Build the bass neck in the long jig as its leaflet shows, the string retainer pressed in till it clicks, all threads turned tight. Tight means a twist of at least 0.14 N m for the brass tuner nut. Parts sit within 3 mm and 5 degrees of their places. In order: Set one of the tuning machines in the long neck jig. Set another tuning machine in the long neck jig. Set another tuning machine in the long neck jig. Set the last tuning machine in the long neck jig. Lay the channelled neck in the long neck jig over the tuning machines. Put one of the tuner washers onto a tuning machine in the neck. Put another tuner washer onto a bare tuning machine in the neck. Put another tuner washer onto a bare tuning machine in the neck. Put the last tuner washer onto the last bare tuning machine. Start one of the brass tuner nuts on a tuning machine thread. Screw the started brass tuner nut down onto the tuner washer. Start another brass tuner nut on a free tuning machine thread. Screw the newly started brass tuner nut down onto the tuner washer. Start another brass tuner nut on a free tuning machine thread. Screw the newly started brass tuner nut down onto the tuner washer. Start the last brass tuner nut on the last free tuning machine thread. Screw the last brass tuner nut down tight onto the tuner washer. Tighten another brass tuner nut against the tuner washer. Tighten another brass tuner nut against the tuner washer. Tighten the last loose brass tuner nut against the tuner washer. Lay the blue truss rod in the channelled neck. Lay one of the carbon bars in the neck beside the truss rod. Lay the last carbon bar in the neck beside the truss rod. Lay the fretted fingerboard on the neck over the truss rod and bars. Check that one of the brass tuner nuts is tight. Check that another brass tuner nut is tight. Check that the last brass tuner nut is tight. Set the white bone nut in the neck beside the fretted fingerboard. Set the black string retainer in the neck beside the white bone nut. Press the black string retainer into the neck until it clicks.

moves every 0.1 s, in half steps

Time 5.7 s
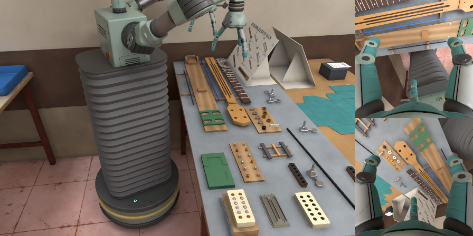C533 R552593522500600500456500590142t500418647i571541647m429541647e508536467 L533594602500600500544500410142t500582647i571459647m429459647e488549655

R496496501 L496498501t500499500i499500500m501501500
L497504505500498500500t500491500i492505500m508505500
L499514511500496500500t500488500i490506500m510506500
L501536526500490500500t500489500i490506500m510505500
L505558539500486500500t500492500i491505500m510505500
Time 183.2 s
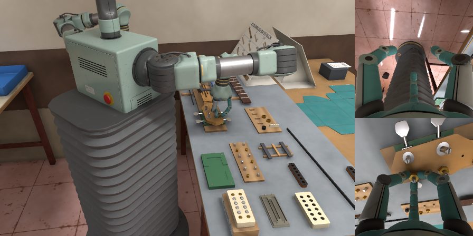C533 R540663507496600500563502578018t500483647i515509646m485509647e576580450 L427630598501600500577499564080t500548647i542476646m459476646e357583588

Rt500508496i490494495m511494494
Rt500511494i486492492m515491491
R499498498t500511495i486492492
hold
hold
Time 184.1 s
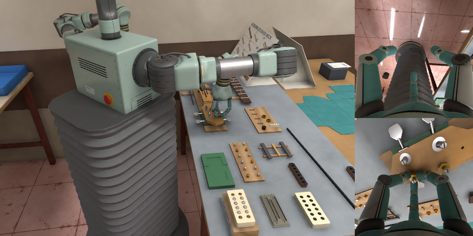C533 R540663507495600500574504567014t500485646i513507646m488508646e576580449 L427630598501600500577499564080t500548647i542476646m459476646e357583588

R499498498493628501500
R499498498492636499500
R499498498493638498500t500512494i484492491m515490491
R500498497493638498500t500514492i483491489m517489489
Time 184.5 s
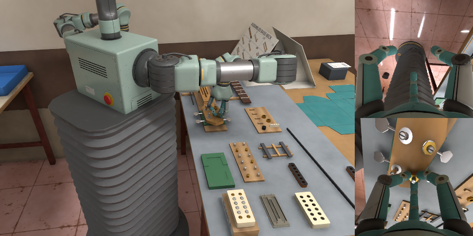C533 R540663507494600500599506486014t500485646i513507645m488508646e576585448 L427630598501600500577499564080t500548647i542476646m459476646e357583588

R500498497493640498500t500516491i481489488m519488487
R500498497492640499500
R499498498492640499500
R499498498492638499500t500515492
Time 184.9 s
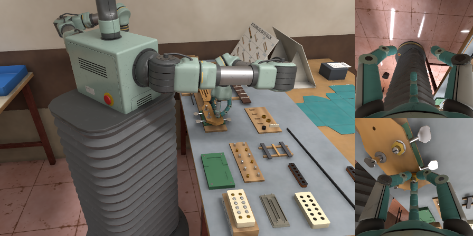C533 R540663507494600500557503418013t500486646i513507645m488508646e576591446 L427630598501600500577499564080t500548647i542476646m459476646e357583588

R500498497492638499500
R500498497492638499500
R500498497492640499500
R499498496492640499500
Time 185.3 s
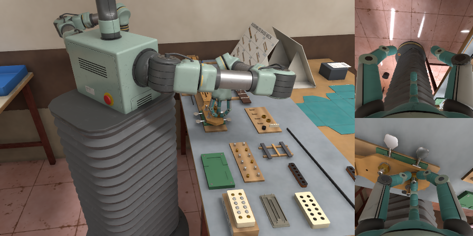C533 R540663507494600499479498402013t500486646i513507645m488508646e575596445 L427630598501600500577499564080t500548647i542476646m459476646e357583588

R499498496493640498500
R499498496492638499500
R500498497492638499500
R500498497493638501500
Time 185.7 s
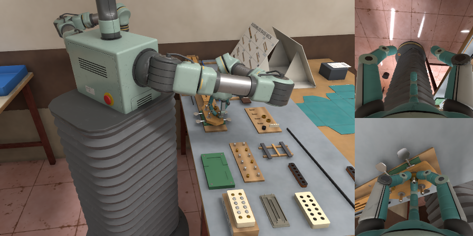C533 R540664507494600500420495440013t500486646i513507645m488508646e575602444 L427630598501600500577499564080t500548647i542476646m459476646e357583588

R497498497492640499500
R497498497492640499500
R497498497492640499500
R500498497492638499500i481490488m519487488
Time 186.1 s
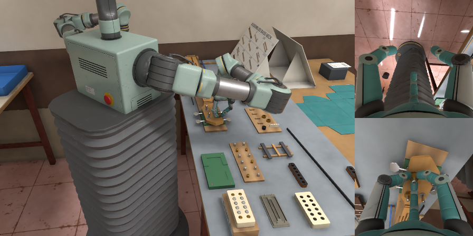C533 R540664507494600500404495528013t500486646i513507645m488508646e573609443 L427630598501600500577499564080t500548647i542476646m459476646e357583588

R499498496492638499500
R499498498493638501500
R499498498493638501500
R499498498493632501500t500511494i485492491m515490491
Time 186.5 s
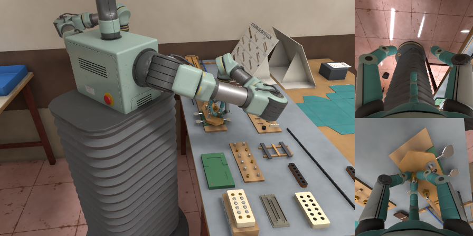C533 R540664507494600500446497584013t500486646i513507645m488508646e571615443 L427630598501600500577499564080t500548647i542476646m459476646e357583588

R497498497494594500500t500504498i495498497m505497497
R499496498t500499500i500501500m499500500
Rt500498500i501501500m498501500
R499496498500502500500t500497500i502501500m497501500
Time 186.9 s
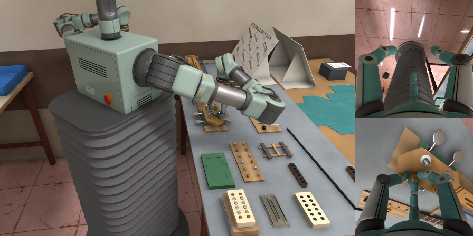C533 R540663507494600500484499599019t500483646i515509646m485509646e570619443 L427630598501600500577499564080t500548647i542476646m459476646e357583588

Ri502501500
R500498497
Rt500499500m498501500
Rt500498500i501501500
Rt500498501i502501501
hold
R500498497m499500500
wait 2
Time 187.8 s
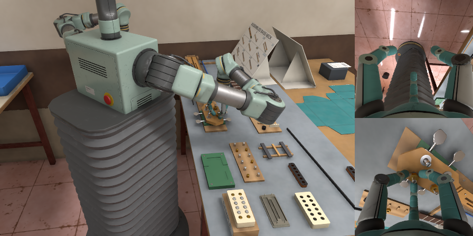C533 R540663507494600500484499599025t500480647i518510647m482510646e570619443 L427630598501600500577499564080t500548647i542476646m459476646e358583588

R500494497502484499500
R500488497503462500500
R499484498506424500500
R499486498506392500500
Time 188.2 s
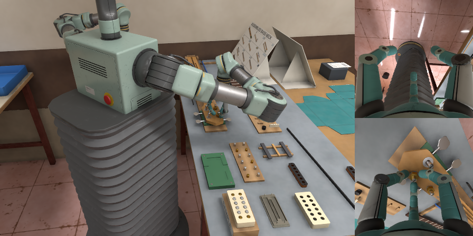C533 R540662507494600500466498594025t500480647i518510647m482510646e570616443 L427630598501600500577499564080t500548647i542476646m459476646e358583588

R499490498508370501500
R500494497508362501500
R500496497508360501500
R500498497508360501500
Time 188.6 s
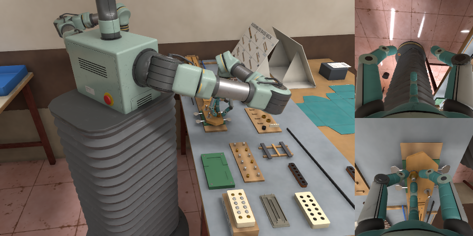C533 R540661507494600500406495533025t500480647i518510647m482510646e573609443 L427630598501600500577499564080t500548647i542476646m459476646e358583588

R500498497508360501500
R500498497508360501500
R499498498508358501500
R499498498508358501500
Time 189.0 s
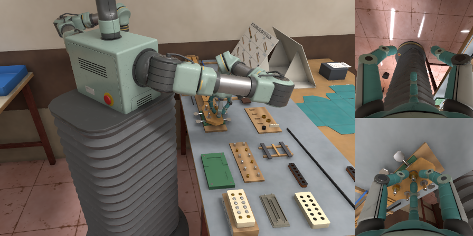C533 R540661507494600500412495452025t500480647i518510647m482510646e574603443 L427630598501600500577499564080t500548647i542476646m459476646e358583588

R500498500508360501500
R502498499510360499500
R500496497508360501500
R500496497508360501500
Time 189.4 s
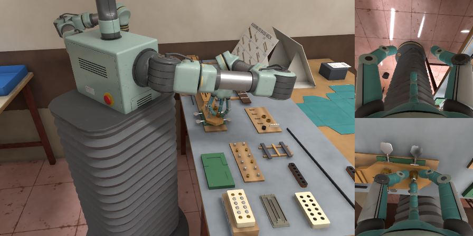C533 R540661507494600500476498403025t500480647i518510647m482510646e575597444 L427630598501600500577499564080t500548647i542476646m459476646e358583588

R499496498508360501500
R499498498508360501500e502464511
R499498498508358501500
R500498497508358501500
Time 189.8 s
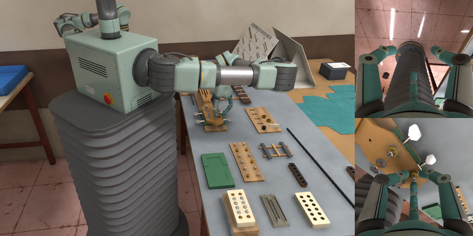C533 R540661507494600500556503417025t500480647i518510647m482510646e576591446 L427630598501600500577499564080t500548647i542476646m459476646e357583588

R500498497508360501500
R500498497508360501500
R499498498508360501500
R499498498508360501500
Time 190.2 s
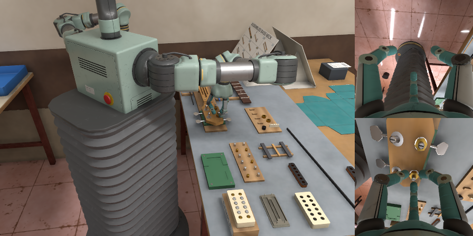C533 R540661507494600500599506485025t500480647i518510647m482510646e576586447 L427630598501600500577499564080t500548647i542476646m459476646e357583588

R500502497508360501500
R500506497507364499500
R500510497506388498500
R499510498505420496500t500505500i496498500m503498500
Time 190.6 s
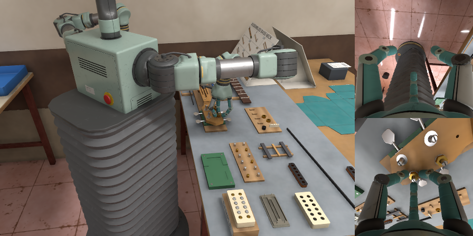C533 R540663507495600500583504556025t500480647i518510647m482510646e576581449 L427630598501600500577499564080t500548647i542476646m459476646e357583588

R497508497502456496500i495497500m504498500
R499502498t500505500
R499498498502494499500t500501499i499499499m501500500
R500498497t500507496i492495495m507496496
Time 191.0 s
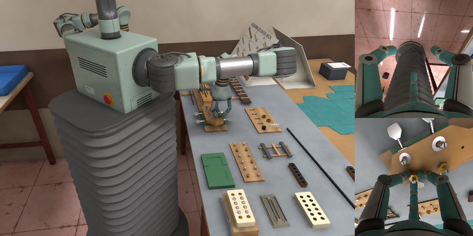C533 R540663507497600500574503567017t500484647i514509647m485509646e576581450 L427630598501600500577499564080t500548647i542476646m459476646e357583588

Rt500513493i484490490m515492491
Rt500516492i480488487m519489488
hold
Rt500515492
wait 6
R500496497500514503500
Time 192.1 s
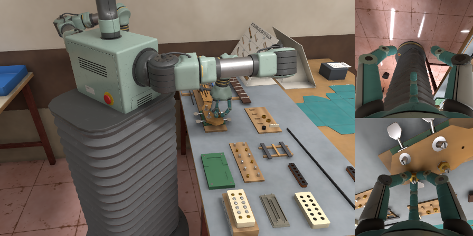C533 R540664507497600500574502567013t500486646i513508646m487508645e576581450 L427630598501600500577499564080t500548647i542476646m459476646e357583588

R500496497498532504500
R500496497495572504500
R500496497494608502500
R500496497493636501500
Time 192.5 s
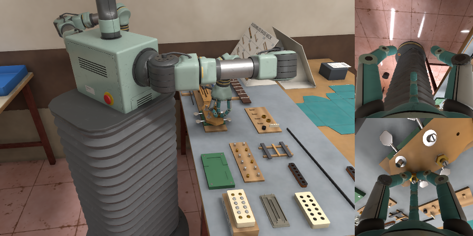C533 R540664507495600500588505547013t500486646i513507646m487508645e576583448 L427630598501600500577499564080t500548647i542476646m459476646e357583588

R500496497493644501500
R499496498492646499500
R500496497492646499500e499528496
R499496496492648499500
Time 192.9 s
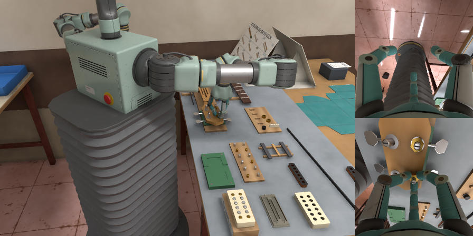C533 R540664507494600500594505466013t500486646i513507645m488508645e576589447 L427630598501600500577499564080t500548647i542476646m459476646e357583588

R499496496492648499500
R497496497492648499500
R500498497492646499500
R500498497492646499500
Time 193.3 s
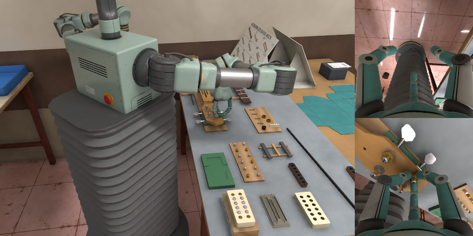C533 R540664507494600500534502406013t500486646i513507645m488508645e576594445 L427630598501600500577500564080t500548647i542476646m459476646e357583588

R500498497492646499500i481490488m516489489
R499498496492646499500
R499496496492646499500
R499498496492646499500
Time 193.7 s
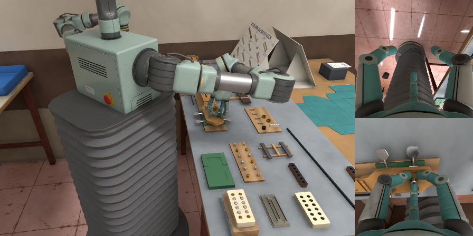C533 R540664507495600500451497413013t500486645i513507645m487508645e575600444 L427630598501600500577499564080t500548647i542476646m459476646e357583588

R497498497493648501500
R497498497493648501500
R499498496493648501500
R500498497490646501500
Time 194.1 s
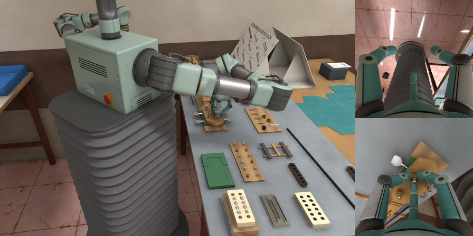C533 R540664507495600501400495492013t500486645i513508645m487508645e573607443 L427630598501600500577499564080t500548647i542476646m459476646e357583588

R499498498490646501500
R499496498491646502500
R499496498493646501500
R499496498493646501500
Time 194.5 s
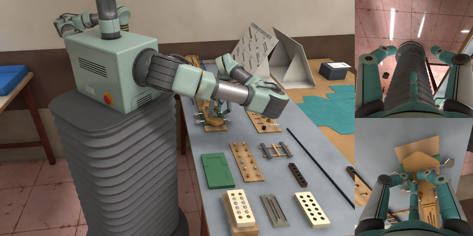C533 R540664507494600500429496571013t500486645i513508646m487508645e571614443 L427630598501600500577499564080t500548647i542476646m459476646e357583588

R499496498492638499500t500510495i485491491m513491492
R499496498494600500500t500504499i495497498m505497498
Rt500499500i501500500m499500500
R500496497500516500500t500498500i501501500m498501500
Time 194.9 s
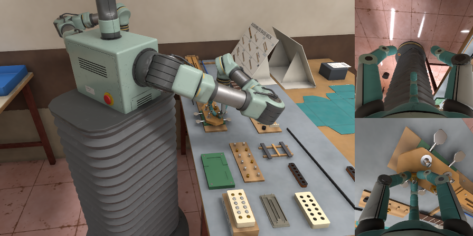C533 R540664507494600500484499599015t500485646i514508646m487509646e569619443 L427630598501600500577499564080t500548647i542476646m459476646e357583588

R500496497t500498499i502502499m497501500
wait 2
Rt500498500i501501500
Rt500497501i502501501m499500501
Rm498501501
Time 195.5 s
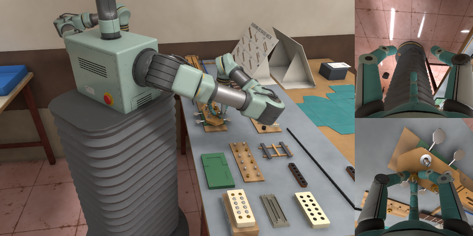C533 R540663507494600500487499599021t500482645i516510646m484510646e569619443 L427630598501600500577499564080t500548647i542476646m459476646e357583588

Rt500498501
R499500498
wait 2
R499494498500484500500
R499488498503462500500
R500484500504424502500
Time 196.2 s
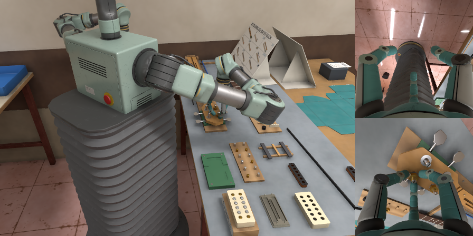C533 R540663507495600500479499598025t500480646i518510646m482510646e570618443 L427630598501600500577499564080t500548647i542476646m459476646e357583588

R499486498507392502500
R500490497508370501500
R500494497508362501500
R500496497508360501500
